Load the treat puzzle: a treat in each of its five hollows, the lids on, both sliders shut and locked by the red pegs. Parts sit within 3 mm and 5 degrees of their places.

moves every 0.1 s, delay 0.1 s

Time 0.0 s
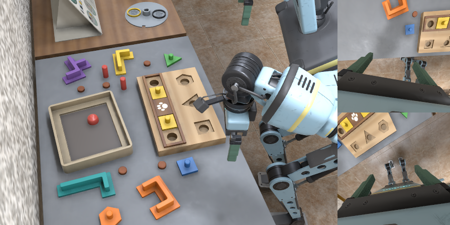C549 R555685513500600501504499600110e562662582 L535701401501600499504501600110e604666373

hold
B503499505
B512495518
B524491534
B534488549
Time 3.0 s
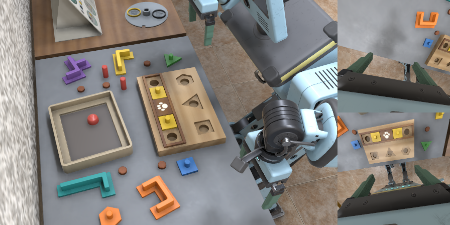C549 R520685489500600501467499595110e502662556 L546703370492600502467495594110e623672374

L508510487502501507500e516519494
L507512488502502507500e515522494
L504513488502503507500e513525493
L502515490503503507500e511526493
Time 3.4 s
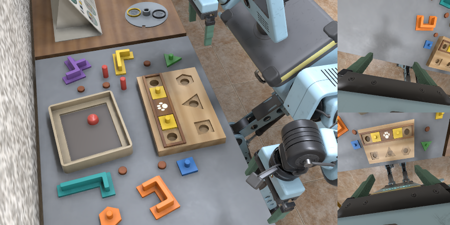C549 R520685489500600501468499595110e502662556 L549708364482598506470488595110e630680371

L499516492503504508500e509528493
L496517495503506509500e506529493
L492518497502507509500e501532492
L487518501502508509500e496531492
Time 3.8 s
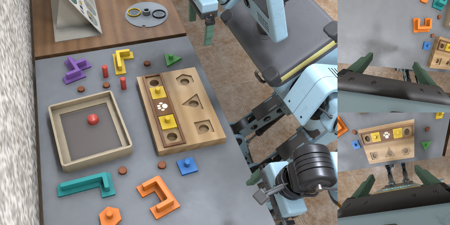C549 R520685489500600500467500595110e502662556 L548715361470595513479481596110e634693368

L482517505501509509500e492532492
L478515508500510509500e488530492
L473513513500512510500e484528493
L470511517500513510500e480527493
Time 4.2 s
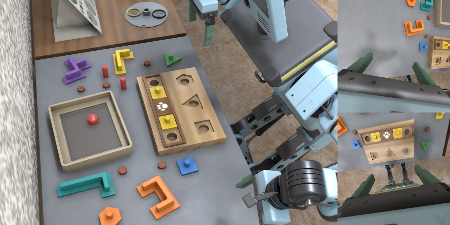C549 R520685489500600501467499595110e502662557 L540722364459589519497477597110e631707364

L467508521499513510500e475525494
L463504525500512509500e470521495
L460504528503508506500e463519496
L458505529508502502500e458516498
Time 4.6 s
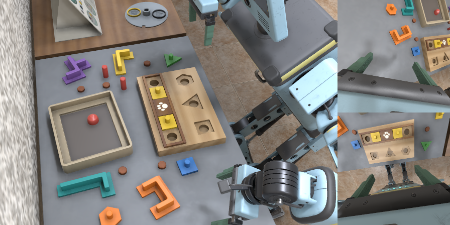C549 R520685489500600501468499595110e502662557 L525725374452583528518478596110e620718362

L458508532512498496500e453511500
L460509534512496490500e451504502
L464510536509496487500e450499505
L470509536506496485500e452495508
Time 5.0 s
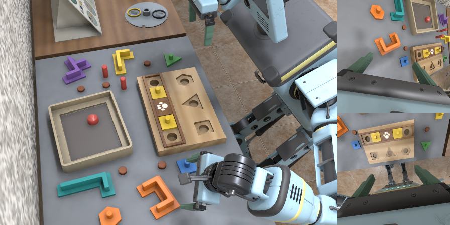C549 R520685489500600501468499595110e502662556 L507729388459582540512462592110e599722362

L474507535502497485500e453492511
L478505533499497485500e458486512
L481503531497496486500e462482513
L483501528494496487500e462480516
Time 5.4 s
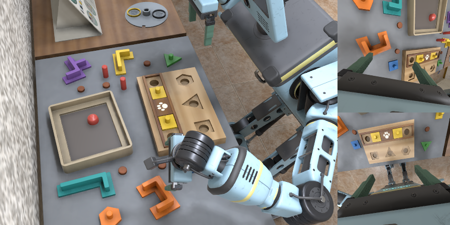C549 R520685489500600501468499595110e502662556 L496732403476589539498459591110e578718367

L485499525492495488500e466478517
L488497522491495490500e471477517
L490496519491495491500e475477517
L491495516490494492500e479476517
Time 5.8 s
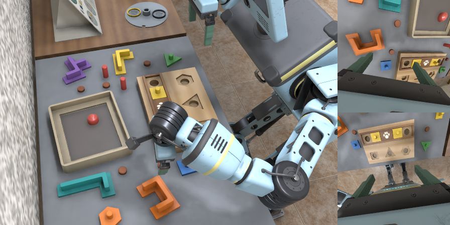C549 R520685489500600501467499595110e502662556 L490731414490596526485472595110e564709374

L493495512490494494500e481479516
L494494510490494495500e486482515
L495495508491494496500e486483515
L496494506492495497500e491485512
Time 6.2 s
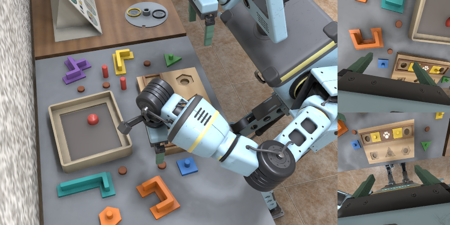C549 R520685489500600501467499595110e502662556 L487728419497599511474489596110e555700381

L498496504493496498500e492489510
L498496503495497499500e494490508
L498497502497498499500e496492506
L499499501498499499500
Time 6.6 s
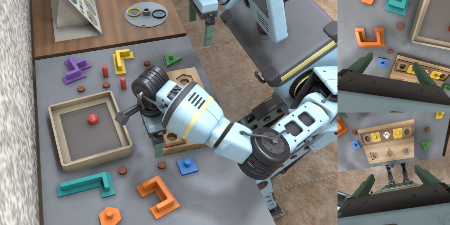C549 R520685489500600501467499595110e502662556 L485727421499600501468499595110e552694386

hold
hold
L500499500
hold
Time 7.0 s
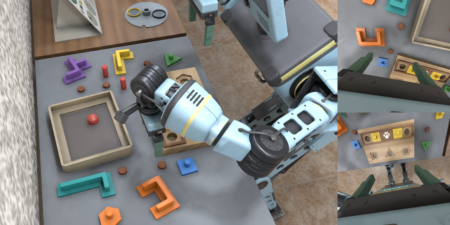C549 R520685489500600501468499595110e502662556 L485726421500600500468500595110e551693387

R500500500500500500460 L500500500500500500460
R496506505500500500460 L495504499500500500460
R490513510500501500460 L489510498500501500460
R482523519500501500460 L480518497500502500460
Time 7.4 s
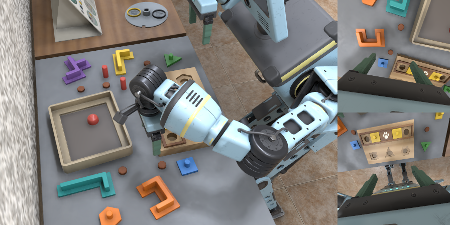C549 R519687490500600501468499595087e501662557 L484727421500600500468500595087e550693387

R476532526500501500464 L472525495500502500464
R472536530500501500500 L469529494500503500500
R472537530500502500500e489526538 L469531494500503501500
R473538530e492526538 L472532494500503501500e484512517
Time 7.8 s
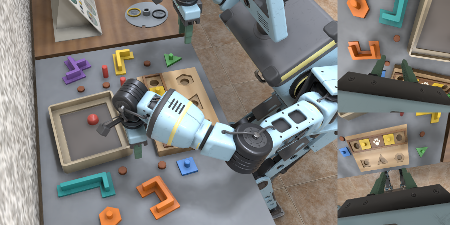C549 R508701502500600500469500595044e495672570 L472738419500600500472500596044e544698393

R473537530500501500500e494528536 L476531495500503501500
R473537529500502500500e496529534 L483525497499502501500
R473538529e499529535 L491519499
R473538530500501501500e503526534 L496509499500501500500
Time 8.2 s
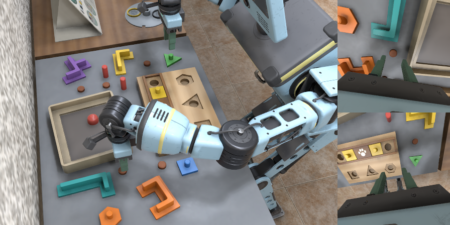C549 R497717515500600500472500596044e492685586 L463751417500600500475500597044e538704400

R473538529500501501500
R474539529500502500500 L500500500
R474539528500502500500
R475539527
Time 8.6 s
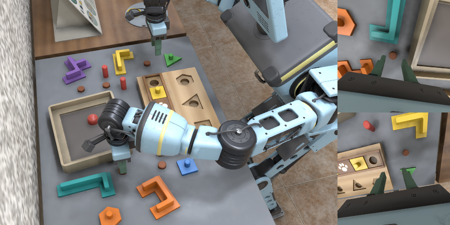C549 R485734528500600500474500597044e494697600 L463752417500600500476500597044e538705401

R477538525500501500500
R483531519
R490522511501501501500e505508510
R496511504501501501500e502500503
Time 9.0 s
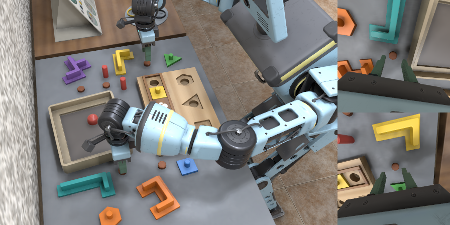C549 R477749537501600500475501597044e498706610 L463752417500600500476500597044e538705400

R499504501
hold
hold
hold
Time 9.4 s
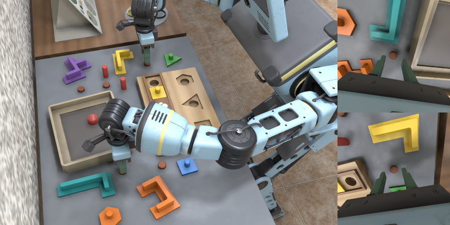C549 R476751538500600500476500597044e499706611 L463752417500600500476500597044e538705401

R502505500
R503511500499500500500
R502514501
R501513501500500500493
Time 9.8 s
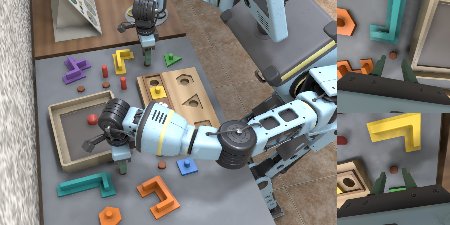C549 R477754538500600499476501597044e499707611 L463752417500600500476500597044e538705401

R501510500
R500507499
R500504500
hold
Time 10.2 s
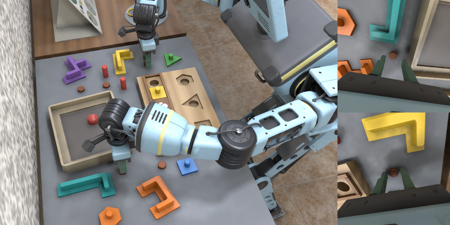C549 R477758538500600500476500597037e499709611 L463752417500600500476500597044e538705401

R500500500
R500500500500500500485
hold
hold
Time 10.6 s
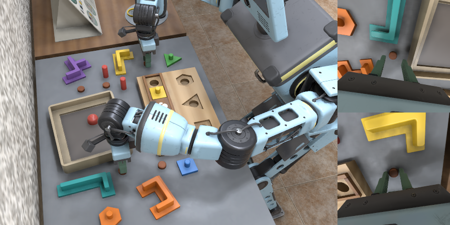C549 R477759538500600500476500597025e499709612 L463752417500600500476500597044e538705401

hold
hold
R500500500500500500497
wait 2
R500490499
R503480497
R515473487
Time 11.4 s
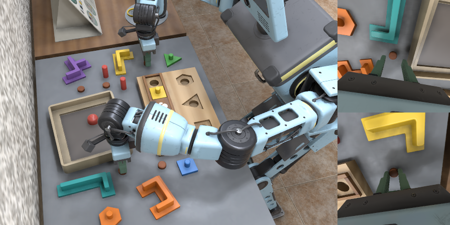C549 R477757538500600500476500597024e499709611 L463752417500600500476500597044e538705401

R528472478
R536475471e488483479
R539482468e488482474
R541488467
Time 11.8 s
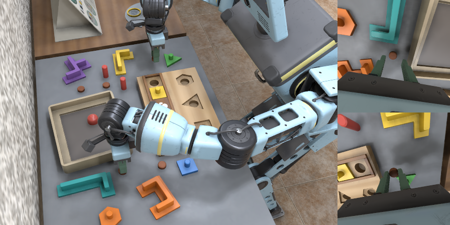C549 R487746529499600500476500597024e496703605 L463752417500600500476500597044e538705401

R541493467499500499500
R540500468
R537507471e490493462
R525512480
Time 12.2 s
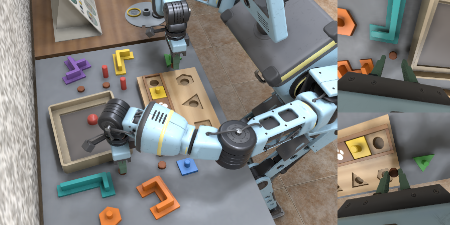C549 R505743515500600500476500597024e490698590 L463752417500600500476500597044e538705401

R512513490
R504508497
hold
R500501500
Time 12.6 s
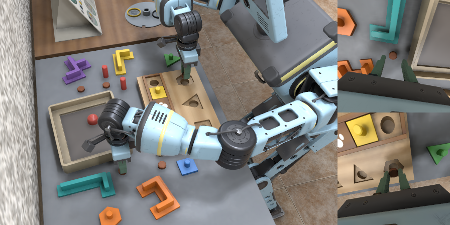C549 R512747510500600500476500597024e488698582 L463752417500600500476500597044e538705400

hold
hold
hold
R500505500
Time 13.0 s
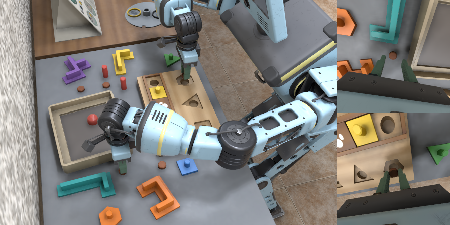C549 R512747510500600499476500597024e488698582 L463752417500600500476500597044e538705400

R500510500
R500513500
R500513500
R500511500
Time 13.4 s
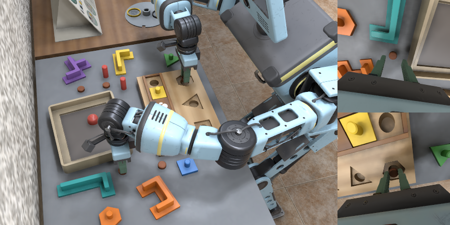C549 R512752509500600500476501597024e487701582 L463752417500600500476500597044e538705400

R500508500
R500505500
R500503500500500500506
hold
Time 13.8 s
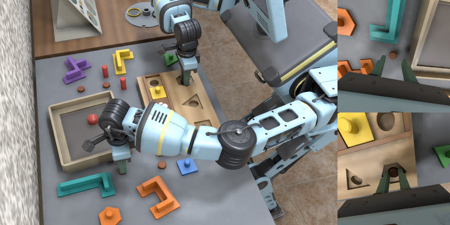C549 R512755509500600500476500597025e487703582 L463752417500600500476500597044e538705400

hold
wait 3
L500506499
L500511498
L499513498
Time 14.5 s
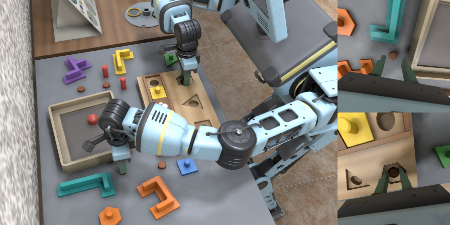C549 R512755510500600500476500597030e487703582 L463753417500600500476500597044e538705400

L499512499500500500493
L500510500
L500507500
hold
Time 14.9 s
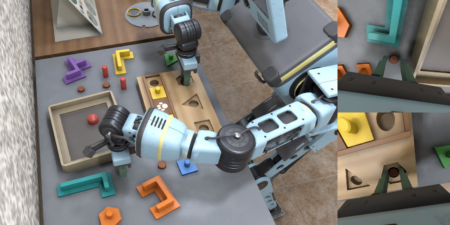C549 R512755509500600500476500597030e487703582 L462758416500600500476500597037e538708400

L500502500
L500501500500500500485
hold
hold
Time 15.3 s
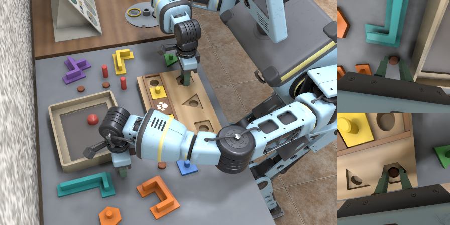C549 R512755509500600500476500597030e487703582 L462759416500600500476500597025e538709400

hold
L500500500500500500497
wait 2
R499490500 L502490501
R495480499500502501514 L506480504
R480475498501506502500e504484503 L518473513
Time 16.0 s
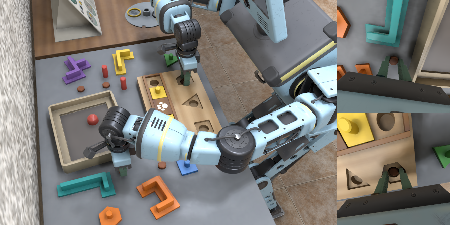C549 R512753509500600500476500597030e487702582 L463758416500600500476500597024e538708400

R463475497501510503500e504484503 L531472523
R452480497501512504500e503490503 L538475529e518485480
R447487497501512504500e501495499 L541480531
R446492496501512505500 L542483532
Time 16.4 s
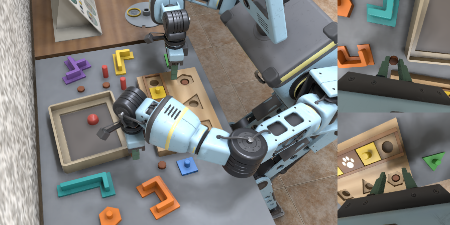C549 R498743508496600501489499599044e488697583 L474747425500600500476500597024e544703392

R446495496501512505500 L543490533500500499500
R445497496501512505500 L543498532
R445499496500512505500 L539506529
R446501496500512505500 L525513519
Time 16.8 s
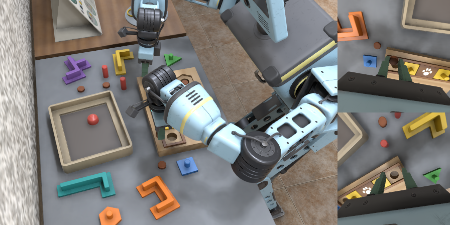C549 R474740507490599503507497600044e488696581 L493742439499600499476500597024e549700387

R446502496501512505500e497499480 L512515510
R446503495501512505500e497498477 L504511504e500502499
R445504495501512505500e497500472
R446507496501512505500
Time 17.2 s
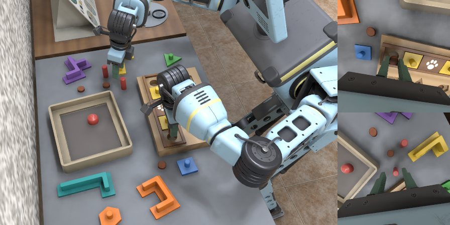C549 R450740505485599507526497597044e486696573 L500747444500600500476500597024e549702386

R447511496501512505500
R451515495500511505500
R457518496501510504500
R470518497501508504500
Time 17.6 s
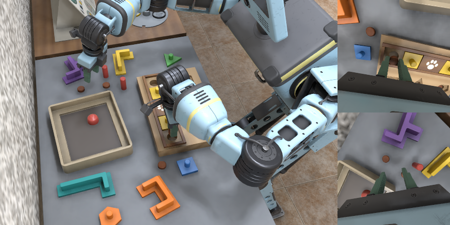C549 R428744504481598511543499590044e486699558 L500747444500600500476500597024e550702386

R484517498500506503500
R493511499500503502500
R498505499 L500500500
hold
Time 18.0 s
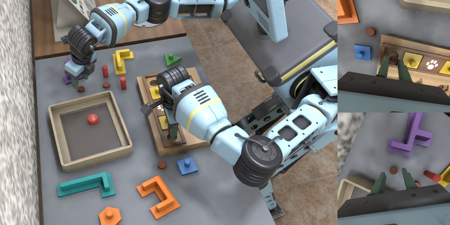C549 R419751503479597513551499586044e486703549 L500747444500600500476500597024e550702386

hold
L500504499
L500509499
L499511499
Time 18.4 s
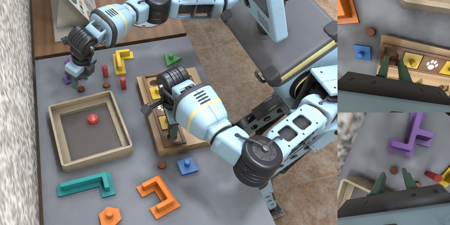C549 R419751503478597513551500586044e486703549 L500748444500600500476500597024e550702386

L499511500
L500509500
L500506500
L500504500
